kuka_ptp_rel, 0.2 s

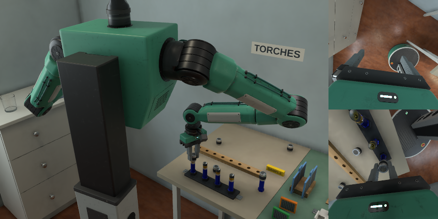R joints 46 46 -102 130 38 -80 -146, 276 -161 883, 0 0 -100, -86 52 0, 27. L joints 2 44 5 110 47 -110 10, 453 479 993, 0 0 -100, 0 -100 0, 110. Torso joints 816. Base. Camera -763 -580 1661, 79 42 -44, 45 -89 -4

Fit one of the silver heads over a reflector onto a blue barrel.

R: PTP_REL {A1 -0.22, A2 -0.19, A3 -0.13, A4 -0.41, A5 -0.27, A6 0.25, A7 -0.01}
R: GRIP(21.2)
